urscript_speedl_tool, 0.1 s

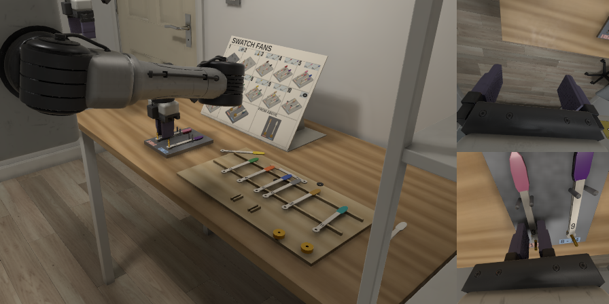R -191 500 1162, 0 100 0, 64 0 -77, 18. L -461 234 1339, 0 100 0, 63 0 -78, 94. Base. Camera 538, 0 44 90, 100 0 0

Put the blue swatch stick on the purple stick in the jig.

speedl(in_tool([0.000, 0.006, -0.091, 0.00, 0.00, 0.00]), a=5) # right
rq_move(207) # right
speedl(in_tool([0.000, 0.000, 0.000, 0.00, 0.00, 0.00]), a=5) # left
rq_move(0) # left
set_base([0.000, 0.000, 0.00])
